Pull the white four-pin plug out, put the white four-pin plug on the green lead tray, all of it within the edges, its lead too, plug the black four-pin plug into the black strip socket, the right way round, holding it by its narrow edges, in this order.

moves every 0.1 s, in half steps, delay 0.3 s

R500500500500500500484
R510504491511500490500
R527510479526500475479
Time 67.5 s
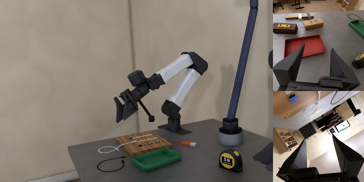C510 R479584553429539441549468419075 L580586426412546493501517599075

R542514470542500464500
R549514467552500457489
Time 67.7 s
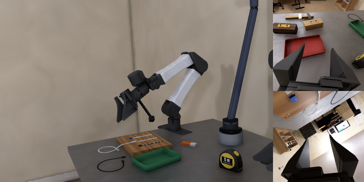C510 R480585553429539442549468419059 L580586426412546493501517599075

R550522470553500453500
R549534473554500452496
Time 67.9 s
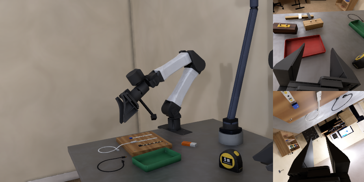C510 R483586550434553447546472416039 L580586426412546493501517599075

R542542479552500455500
R531540485545502463500
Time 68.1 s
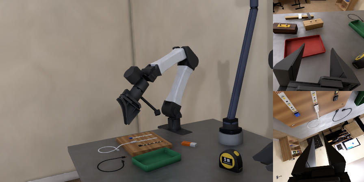C510 R488588547444571458542481411028 L580586426412546493501517599075

R519528491530502476500
R508512497516500489500
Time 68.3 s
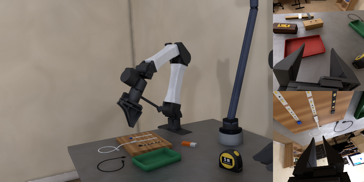C510 R492592544457585471540490409024 L580586426412546493501517599075

R503502499506500496500
hold
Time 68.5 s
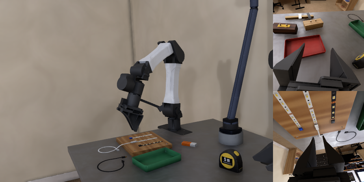C510 R495596543467593484539498408024 L580586426412546493501517599075

R498500499502500501497
R492510499
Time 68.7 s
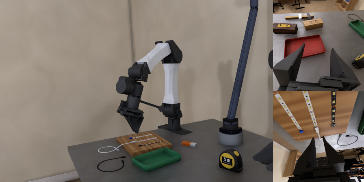C510 R496597543470594487539500408024 L580586426412546493501517599075

R486526498501498498500
R481540498
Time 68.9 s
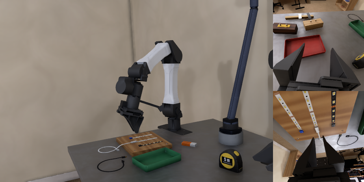C510 R496597543470594487539500408024 L580586426412546493501517599075

R481546503501498498500
R486544502
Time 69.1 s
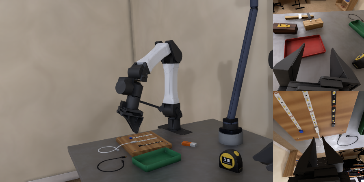C510 R495597543470594487539500408021 L580586426412546493501517599075

R488540501499498497500
R493534501
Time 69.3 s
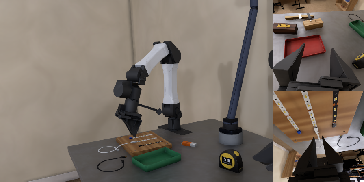C510 R493601542470594487540500408021 L580586426412546493501517599075

R495528502
hold
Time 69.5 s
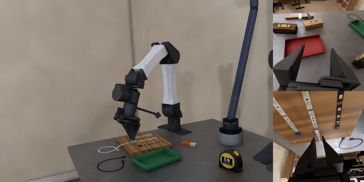C510 R491605542470594487540500408021 L580586426412546493501517599075

R499512502
hold
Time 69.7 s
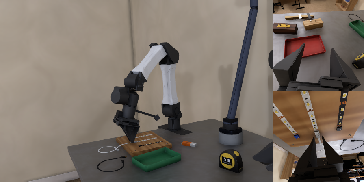C510 R490607542470594486540499409021 L580586426412546493501517599075

hold
R499512502501498498479
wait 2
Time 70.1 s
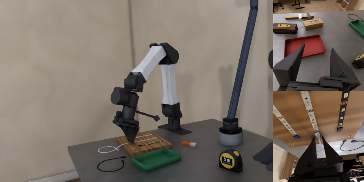C510 R490608542470594486540499409021 L580586426412546493501517599075

hold
hold
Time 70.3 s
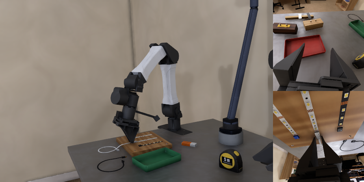C510 R490608542470594485541499409009 L580586426412546493501517599075

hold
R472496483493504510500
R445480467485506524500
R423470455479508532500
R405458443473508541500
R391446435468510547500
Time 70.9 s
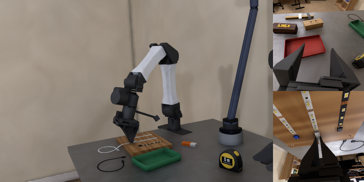C510 R490607542470594485541499409009 L580586426412546493501517599075

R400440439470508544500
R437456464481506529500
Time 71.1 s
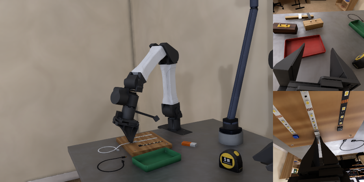C510 R488607542468593485540499408009 L580586426412546493501517599075

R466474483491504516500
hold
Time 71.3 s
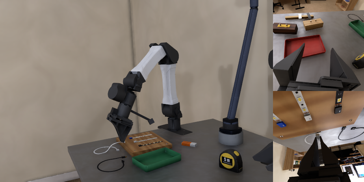C510 R478603536454585477538496408010 L580586426412546493501517599075

hold
hold
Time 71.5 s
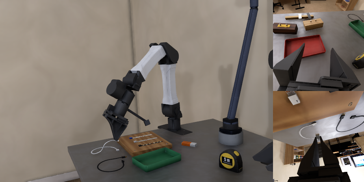C510 R474600533447581474537494407010 L580586426412546493501517599075

R495478496
R503464497
R518440499
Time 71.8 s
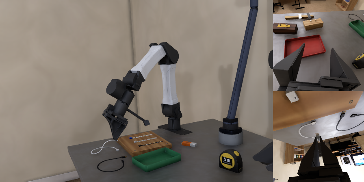C510 R474600533447581474537494407009 L580586426412546493501517599075

R534416497
R537384501
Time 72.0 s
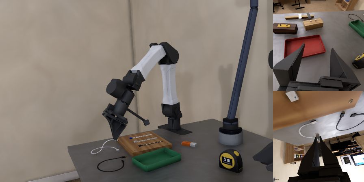C510 R474599533447580474537494407009 L580586426412546493501517599075

R534358508
R527336508498502504500
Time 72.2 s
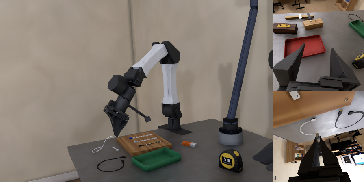C510 R476594533446580474537494407009 L580586426412546493501517599075

R524328504497504503500
R519332502496504505500
